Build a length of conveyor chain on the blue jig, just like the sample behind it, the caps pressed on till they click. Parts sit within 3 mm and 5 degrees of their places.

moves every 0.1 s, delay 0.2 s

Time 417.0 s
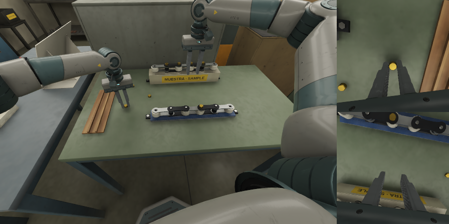C549 R534596403500600500401500489038e603528352 L446626376500600500407500464019e394546309

L568477483
L574485481
L576489480
L576491480
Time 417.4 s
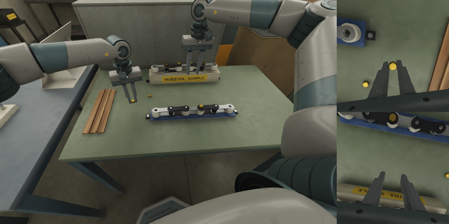C549 R534596403500600501401500489038e603528352 L463618372500600500407500464019e404539313

L574492480
L571494481
L561496484
L549499487
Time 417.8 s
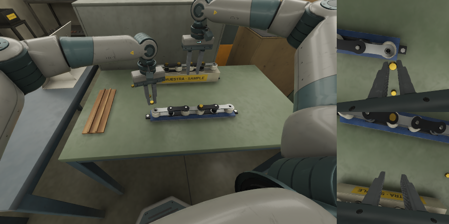C549 R533596403500600500401500489038e602528352 L488615366499600500407499464019e421538318

L533503491
L519506493
L509505496
hold
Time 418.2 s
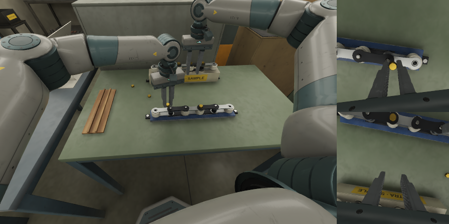C549 R533596403500600501401500489038e602528352 L503615362500600500407500464019e430538320

hold
hold
hold
hold
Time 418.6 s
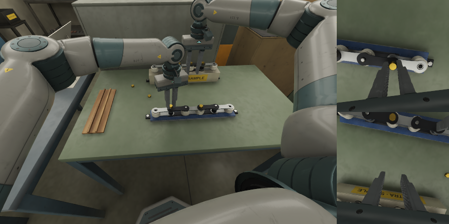C549 R533596403500600501401500489038e602528352 L505616362500600500407500464019e431539320

L499500499
L499501500
L499503500
L499505500
L499506499
L499506499
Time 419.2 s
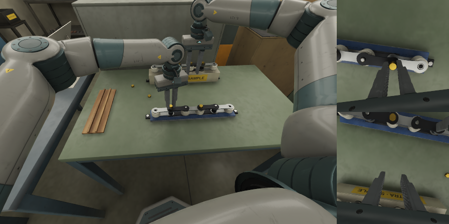C549 R533596403500600501401500489038e602528352 L505617362500600500407500464019e431540320

L500506498
L499508498
L499507499
L499507499
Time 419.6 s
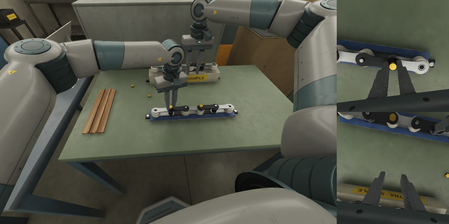C549 R533596403500600501401500489038e602528352 L505619362500600500407500464019e431541321

hold
L499502499
L499499499
L499497499
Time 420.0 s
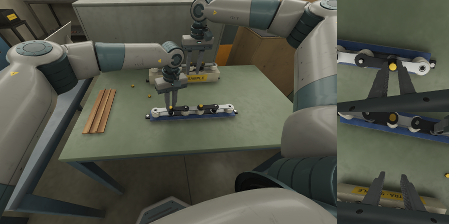C549 R533596403500600501401500489038e602528352 L505620363500600500407500464019e431541321

L499496499
hold
hold
L499499498
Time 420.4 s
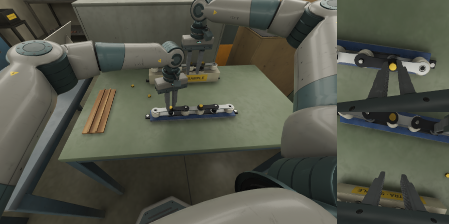C549 R533596403500600500401500489038e602528352 L505620362500600500407500464019e431541320

hold
hold
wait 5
L499499499500500500511
hold
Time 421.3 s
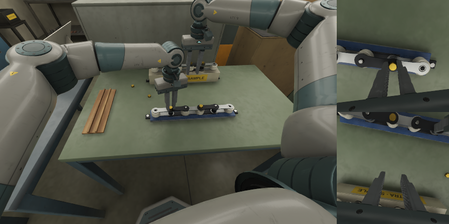C549 R533596403500600501401500489038e602528352 L505620362500600500407500464019e431541320

hold
L499493498
L498484498
L487475494
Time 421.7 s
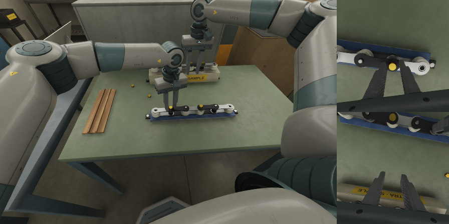C549 R533596403500600501401500489038e602528352 L505620362500600500407500464030e431541321

L471472487
R493500500 L452472479
R483502502 L438473473500500500517
R466506506502500500500 L431474470
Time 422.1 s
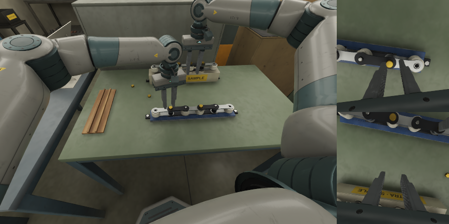C549 R533596403500600500401500489038e601528352 L497612359500600500407500464030e422536318

R450510510503500500500 L428474469500500500523
R435513514505500500500 L427475468e432483466
R425515517506500500500 L426476467499500500516
R418516518507500501500e426504519 L429476468
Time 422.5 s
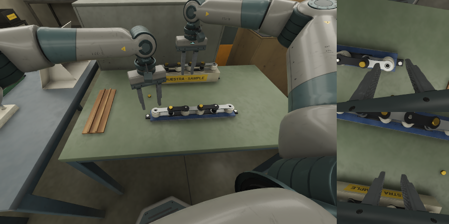C549 R519599406500600503401500489038e590529357 L475603350500600501407501464064e399530309

R415517519508500501500 L434478471
R414518519509500501500 L446481476
R414518520509500501500 L459486481
R414518520509500502500 L474491487
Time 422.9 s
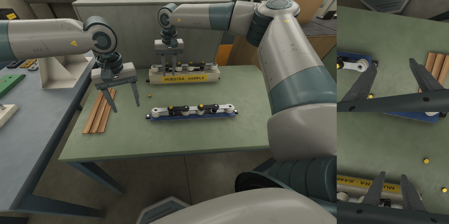C549 R492605413500599510401501489038e566530363 L453596341501600501407501464080e380526296

R415517520509500502500 L487495493
R418517519508500502500
R422515518508500501500 L499499498
R435513514
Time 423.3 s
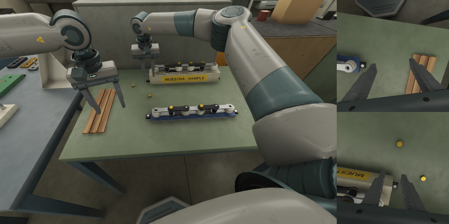C549 R468610419499598518401501490038e538537362 L447594338501600500407501464080e375526291

R449510510505500501500
R469505506
R485502503
hold
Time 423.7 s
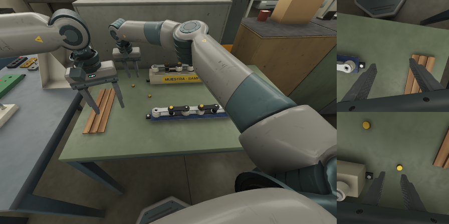C549 R447615424498597523401501490038e515543356 L447594338501600500407501464080e376526291

hold
hold
hold
hold
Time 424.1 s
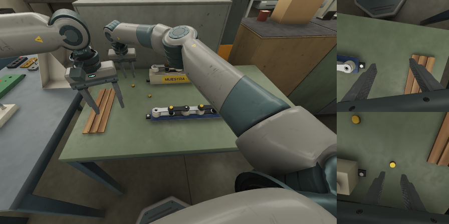C549 R444615424498597524401500490038e513544355 L447594337500600500407500464080e375526291

hold
R503498499 L502499499
hold
R503498498
L502499500
R502499498
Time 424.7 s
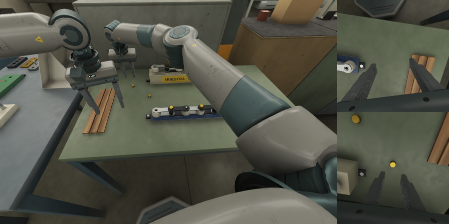C549 R444615425498597524401500490038e514544356 L447594338501600500407500464080e376526291

hold
hold
R502509499
R502520499500499500500
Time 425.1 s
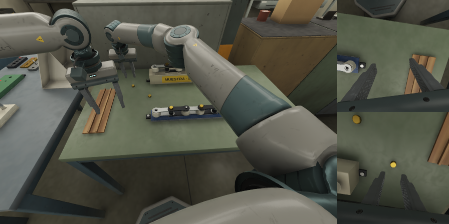C549 R445615425498597524401500490038e514544356 L447594338501600500407500464080e376526291

R502535499
R501544499
R501541499
R502532499
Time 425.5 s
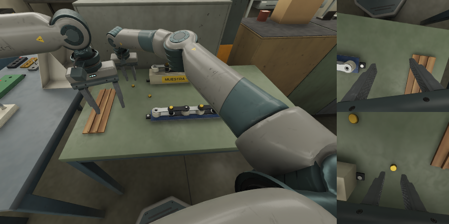C549 R445624425498597524401500489038e513549356 L447594338500600500407500464080e376526291

R502517499
R502507498500500501471
hold
hold
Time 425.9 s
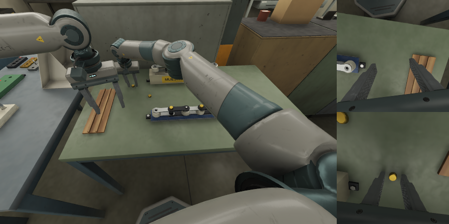C549 R445633425497597524401500489038e513554356 L447594338501600500407500464080e376526291

R501500498500500500500
hold
R501499498
hold
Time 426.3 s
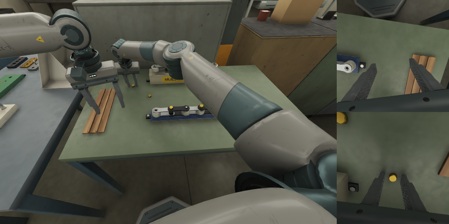C549 R445633425497597524401500489019e513554356 L447594338501600500407500464080e376526291

hold
R502497499
R502490499
R504482497
R513473490
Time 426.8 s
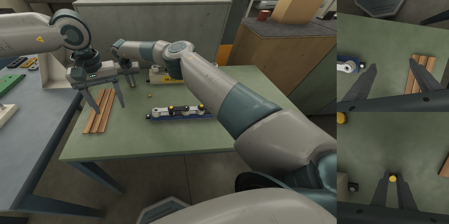C549 R445633425497597524401500489019e513554356 L447594338501600500407500464080e376526291

R524468482
R536470472
R546477464e564468516
R554484458
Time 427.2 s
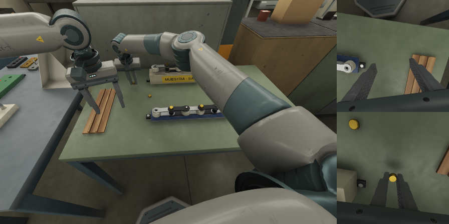C549 R451624420497597525401500489019e526545360 L447594338501600500407501464080e376526291

R561488453
R566490449
R568491447
R568492446
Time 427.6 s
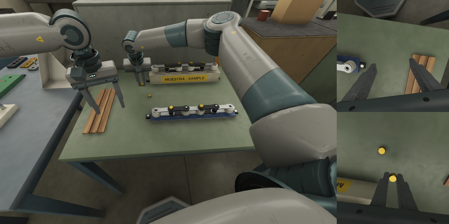C549 R469619407497597525401499489019e551535364 L447594338501600500407501464080e376526291

R568492446e570485491
R568492446
R568491446
R568492447
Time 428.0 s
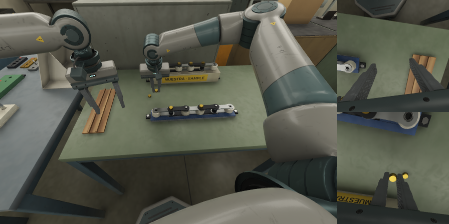C549 R494616387496597525401499489019e575530361 L447594338501600500407500464080e375526291

R566493448
R562494451e558500477
R552496458e549500478
R541499467
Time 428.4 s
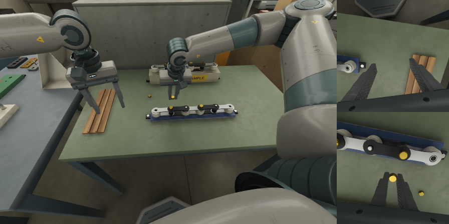C549 R515614371496597525401499489019e598529355 L447594338500600500407500464080e375526292

R527504478
R516506486
hold
hold
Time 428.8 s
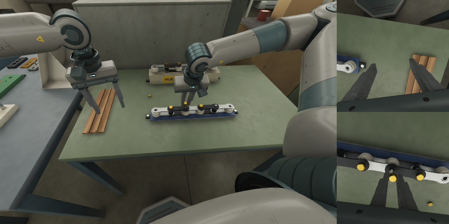C549 R524615364497597524401500489019e608530350 L447594338500600500407500464080e375526292

hold
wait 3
R498500499
hold
hold
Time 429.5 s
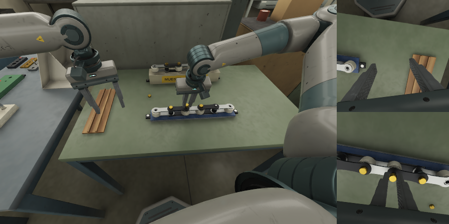C549 R525616364497597524401500489019e609530349 L447594338500600500407500464080e375526292

hold
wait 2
R500501499
R500503499
R500505499
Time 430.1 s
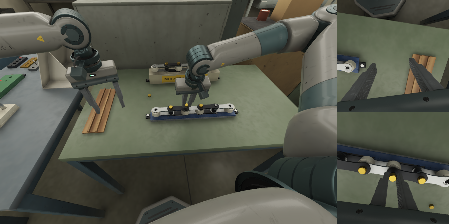C549 R524616364497597524401500489019e609530350 L447594338500600500407500464080e375526292

R499505499
R499506499
R499506499
R500507498
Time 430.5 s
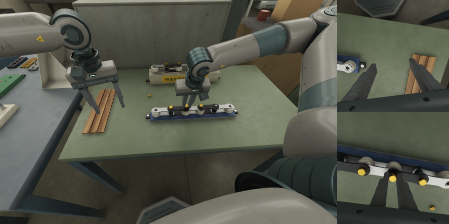C549 R524618364497597524401500489019e608531350 L447594338500600500407500464080e375526292

R500505498
R500505498
R500503498
R500500498
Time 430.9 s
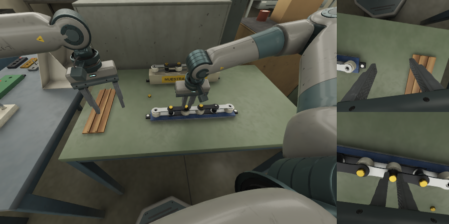C549 R524619364497597525401500489019e608532351 L447594338500600500407500464080e375526292

R500497498
hold
hold
hold
